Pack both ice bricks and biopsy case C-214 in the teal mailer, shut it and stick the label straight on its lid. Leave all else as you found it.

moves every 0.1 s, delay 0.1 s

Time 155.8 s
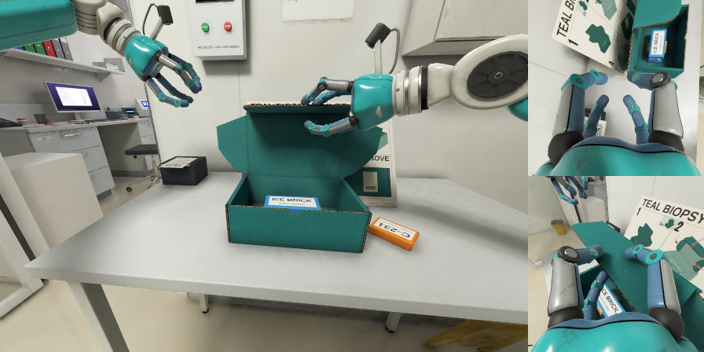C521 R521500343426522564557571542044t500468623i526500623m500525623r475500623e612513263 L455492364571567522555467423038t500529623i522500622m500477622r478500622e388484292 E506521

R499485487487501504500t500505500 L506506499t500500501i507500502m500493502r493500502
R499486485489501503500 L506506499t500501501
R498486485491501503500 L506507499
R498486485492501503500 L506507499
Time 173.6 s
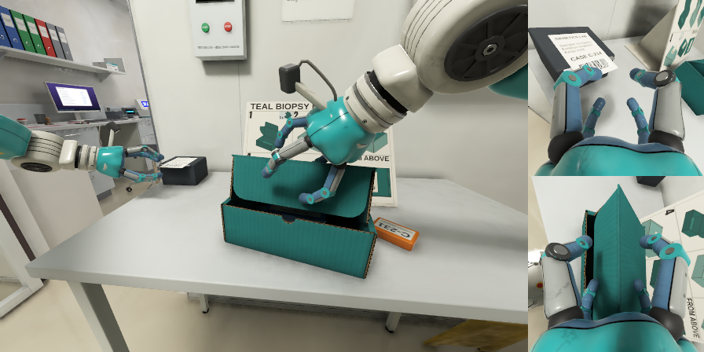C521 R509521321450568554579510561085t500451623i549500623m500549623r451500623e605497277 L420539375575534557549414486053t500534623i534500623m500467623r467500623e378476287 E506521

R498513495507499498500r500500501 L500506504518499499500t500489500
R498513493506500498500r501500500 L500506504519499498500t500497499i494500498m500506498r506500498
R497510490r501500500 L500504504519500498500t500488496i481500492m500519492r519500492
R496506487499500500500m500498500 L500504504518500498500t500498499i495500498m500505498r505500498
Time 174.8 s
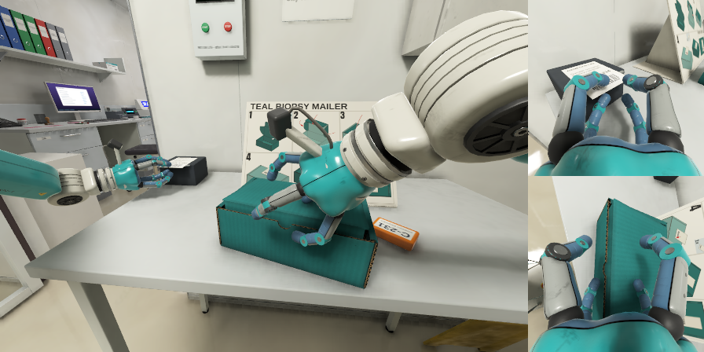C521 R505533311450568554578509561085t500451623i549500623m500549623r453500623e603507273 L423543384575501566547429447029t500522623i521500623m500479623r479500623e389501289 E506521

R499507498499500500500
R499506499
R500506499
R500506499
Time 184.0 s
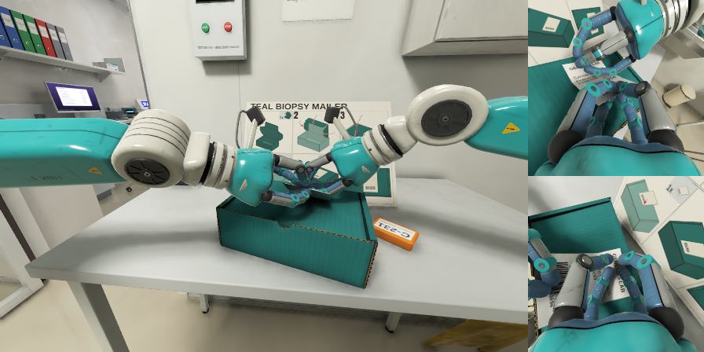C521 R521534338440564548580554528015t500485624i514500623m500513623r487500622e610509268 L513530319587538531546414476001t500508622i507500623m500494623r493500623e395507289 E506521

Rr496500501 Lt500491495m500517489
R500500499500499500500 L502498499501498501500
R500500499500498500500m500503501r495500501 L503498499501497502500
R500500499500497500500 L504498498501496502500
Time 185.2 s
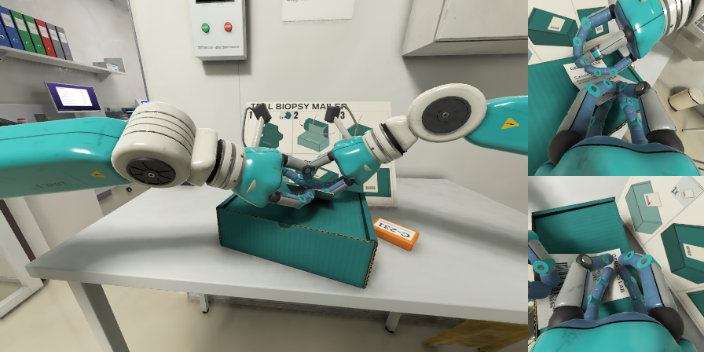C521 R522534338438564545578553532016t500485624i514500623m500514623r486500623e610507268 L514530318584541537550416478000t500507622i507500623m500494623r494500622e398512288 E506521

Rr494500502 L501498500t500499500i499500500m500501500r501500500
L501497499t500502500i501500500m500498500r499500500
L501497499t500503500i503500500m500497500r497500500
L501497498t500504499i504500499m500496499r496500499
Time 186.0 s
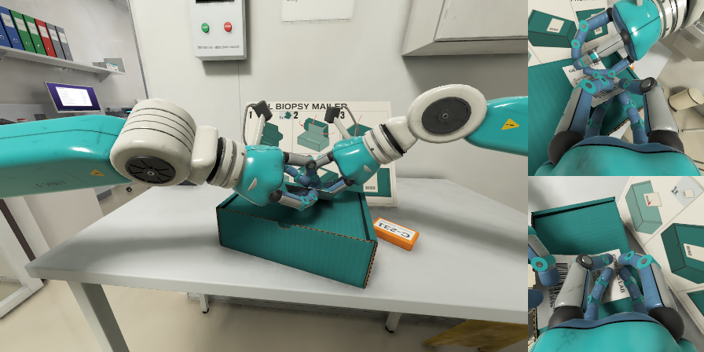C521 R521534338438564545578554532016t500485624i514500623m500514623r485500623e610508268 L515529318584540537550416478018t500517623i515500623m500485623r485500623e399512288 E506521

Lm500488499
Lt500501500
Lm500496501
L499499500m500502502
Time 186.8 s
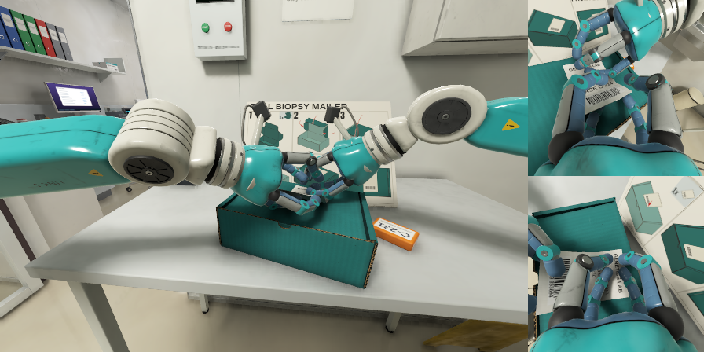C521 R521534338438564545578554532016t500485624i514500623m500515623r484500623e610508268 L514529318584540537550416478037t500524623i523500623m500473623r476500623e398512288 E506521

Rr497500502
L500499498
L498498495
L496498491
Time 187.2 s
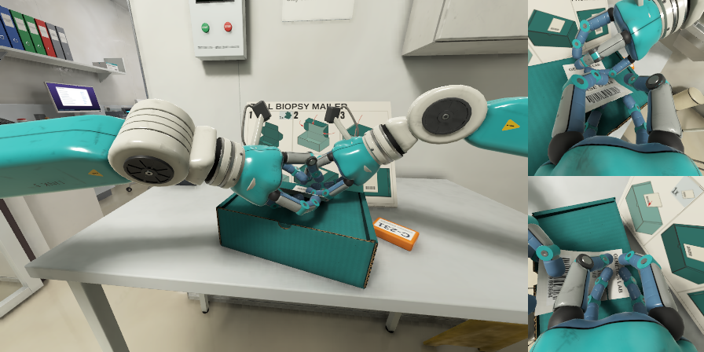C521 R521534337438564545578554532016t500485624i514500623m500515623r485500623e610508268 L514529318584540537550416478034t500524623i523500623m500476623r476500623e398512288 E506521

Rr497500501 L495498487
L494499484
L493499483
Rr498500501 L493499482
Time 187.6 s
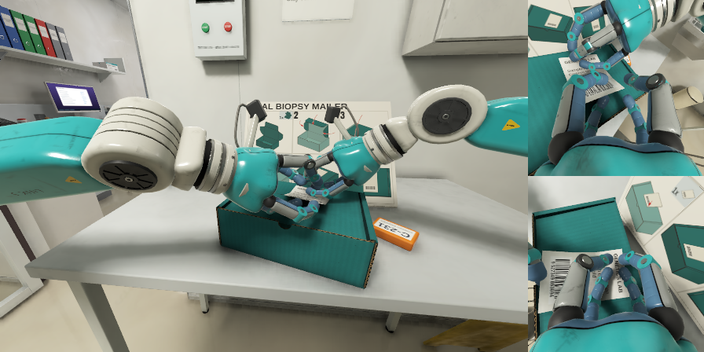C521 R521534337437564545578554532016t500485624i514500623m500515623r485500623e610508268 L512529313584540537550416478034t500524623i523500623m500476623r476500623e396514286 E506521

L493500480e495515486
Rm500504501 L490497481500501501500e492511487
L485492484501503503500
R500499499500502500500 L481487492501505506500
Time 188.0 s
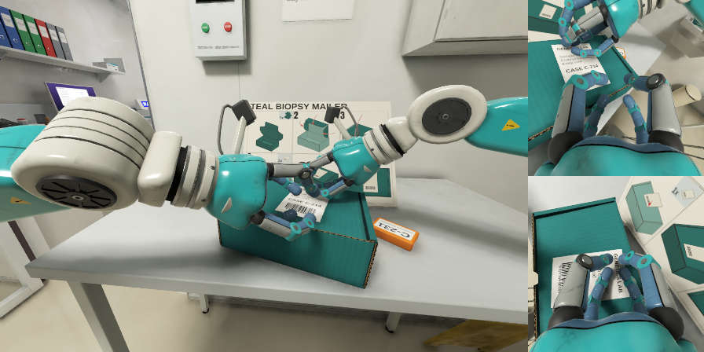C521 R521534337438564545578554532016t500485624i514500623m500515623r485500624e610508268 L509529305584541537551417478034t500524623i523500623m500476623r476500623e393518281 E506521

R499494498500505500500e501497501 L479483502502508509500
R498489494500505500500e501496501 L476481511503510511500
R496487489m500500501r501500499 L471481517504512510500
R494492484m500498499r502500499 L465482520505511508500
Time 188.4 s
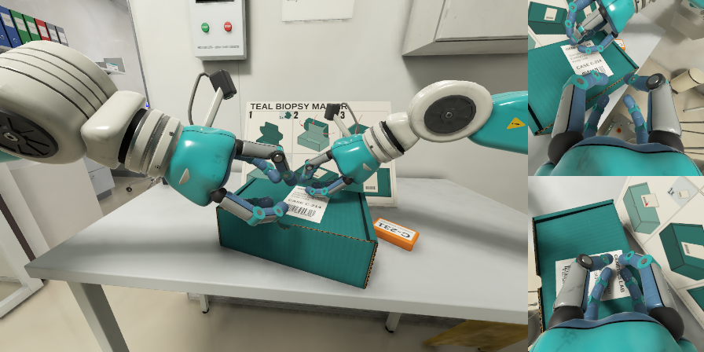C521 R521533337440564548579554529019t500485624i514500623m500517624r483500624e611507268 L501524304582548531556423471034t500524623i523500623m500476623r476500623e384501285 E506521

R493499481m500497499 L460483520506509505500
R494506483 L457483518506508504500
R496509490 L457482517506506504500
R499508496 L457481516506505503500
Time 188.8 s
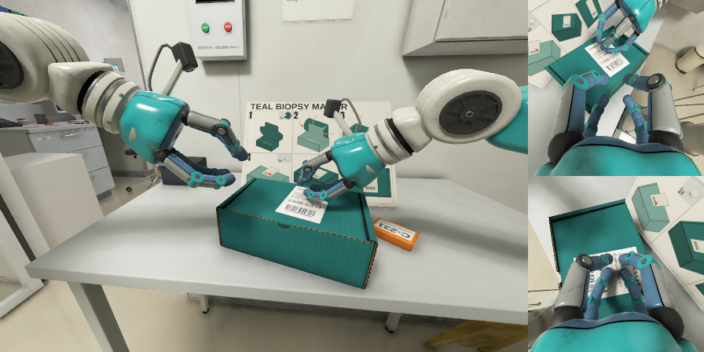C521 R518532330440564549580554528017t500485624i514500623m500516623r485500623e611509266 L483517313580555522559432455034t500524623i523500623m500476623r476500623e371476280 E506521

R500505499m500499500 L456482514505505502500
R500499499 L457483511504505502500
R499493498 L461484509504505502500
R497488493 L467486508504505502500
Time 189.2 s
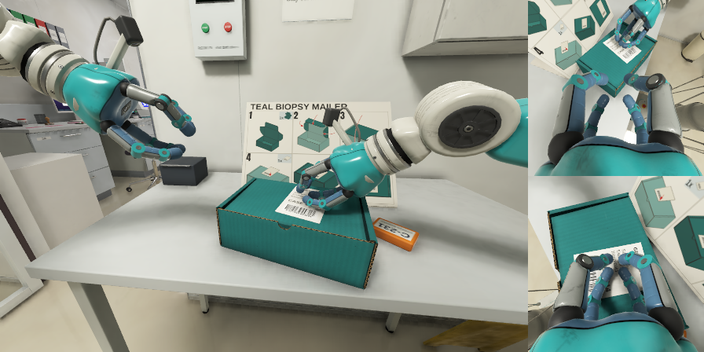C521 R518534329440564549580554528016t500485624i514500623m500514623r485500623e611511266 L466510319580556522558438447034t500524623i523500623m500476623r476500623e362468268 E506521

R494486484 L472489506503504502500
R492491478 L481492503502502501500
R492500477
R493508481 L499498500
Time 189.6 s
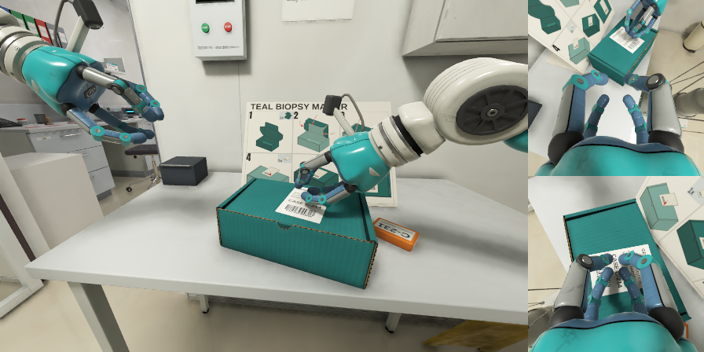C521 R516530323440564549580554528016t500485624i514500623m500515623r485500623e611510266 L452505322580557520556442441034t500524623i523500623m500476623r476500623e358467262 E506521

R496511489
R498509496
R499505499
R500502499
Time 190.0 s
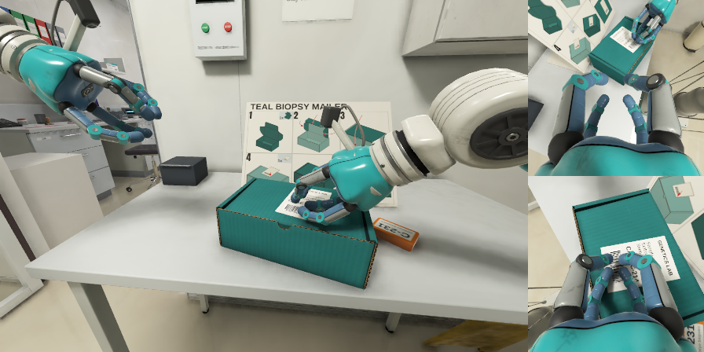C521 R514534318440564549580554528016t500485624i514500623m500515623r485500623e611514263 L452504323580557520556442441034t500524623i523500623m500476623r476500623e358467261 E506521

hold
Rm500501500
hold
hold
R503489499t500492499i508500500m500511500r490500500
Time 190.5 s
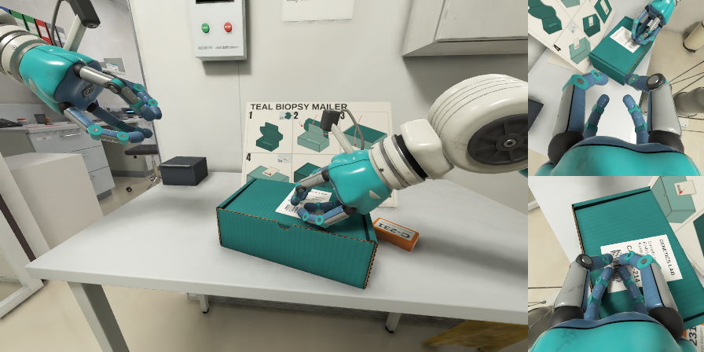C521 R514535318440564548580554528015t500485624i514500623m500513623r486500623e611515263 L452505323580557520556442441034t500524623i523500623m500476623r476500623e358467261 E506521

R508477498t500484500i517500500m500522500r479500500
R516468496t500479500i522500500m500524500r477500500
R524467495501501501500m500516500r484500500
R532468494501501502500
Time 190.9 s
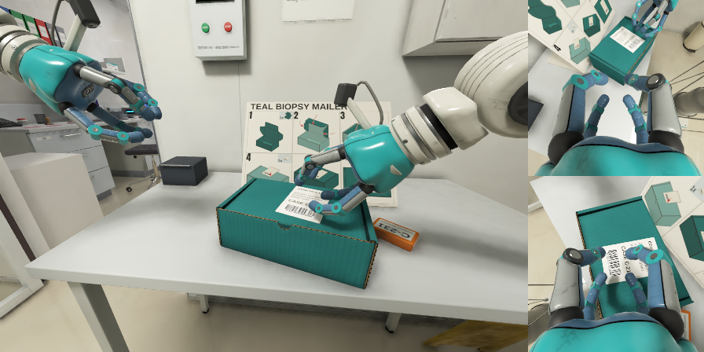C521 R519526317440564549580554528051t500468624i530500623m500533623r468500623e614510263 L452505323580557520556442441034t500524623i523500623m500476623r476500623e358467261 E506521

R537471492501500502500m500502500
R540474491501500502500
R542477490501500502500
R543481489e532471462
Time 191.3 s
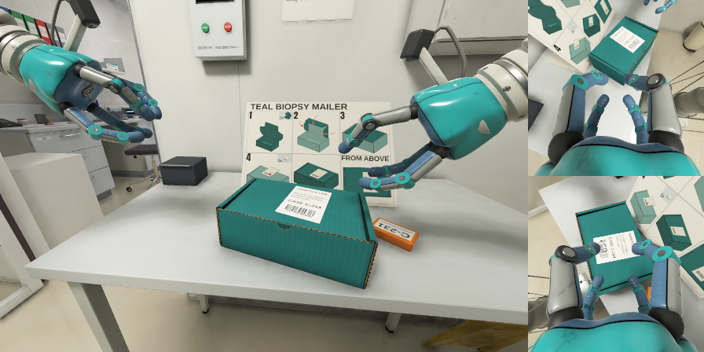C521 R533515314439561550578555528060t500463623i537500623m500537623r463500623e627500254 L452505323580557520556442441034t500524623i523500623m500476623r476500623e358467261 E506521

R543484488501500501500e530467458
R539484486501501502500e524470457
R535485485501501502500e518472458
R528487485501501502500e512473464
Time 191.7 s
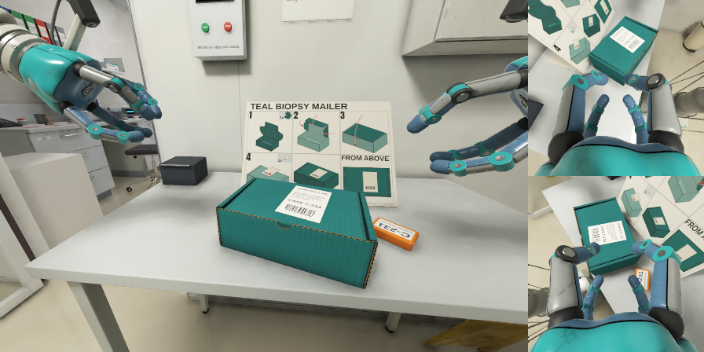C521 R553507309438559551577557528060t500463623i537500623m500537623r463500623e640487237 L452504323580557520556442441034t500524623i523500623m500476623r476500623e358467261 E506521

R520490488501502501500e508476472
R511494493
hold
hold
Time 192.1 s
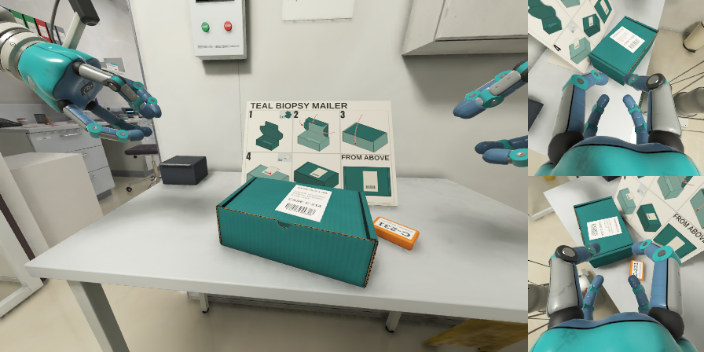C521 R560503305438558553577558527060t500463623i537500623m500537623r463500623e644476225 L452504323580557520556442441034t500524623i523500623m500476623r476500623e358466261 E506521

hold
hold
hold
hold
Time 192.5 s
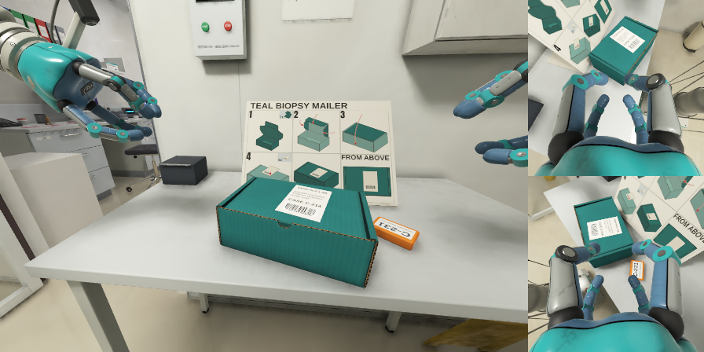C521 R560504305438558553577558527060t500463623i537500623m500537623r463500623e644476225 L452504323580557520556442441034t500524623i523500623m500476623r476500623e358466261 E506521

hold
hold
hold
hold
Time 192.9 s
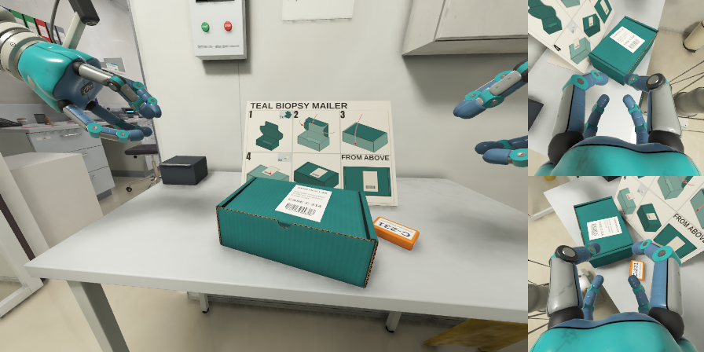C521 R560504305438558553577558527060t500463623i537500623m500537623r463500623e644476225 L452504323580557520556442441034t500524623i523500623m500476623r476500623e358466261 E506521

hold
hold
hold
hold
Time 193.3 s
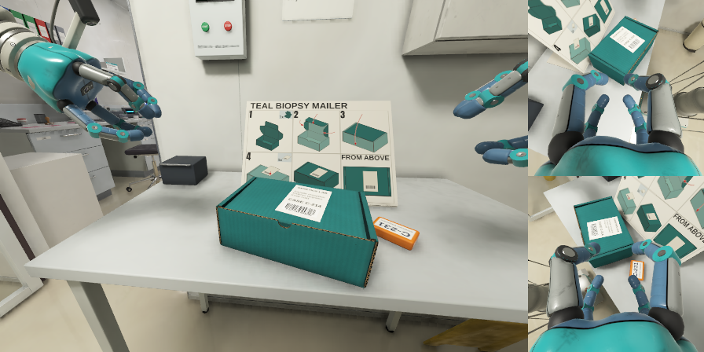C521 R560504305438558553577558527060t500463623i537500623m500537623r463500623e644476225 L452504323580557520556442441034t500524623i523500623m500476623r476500623e358466261 E506521

done
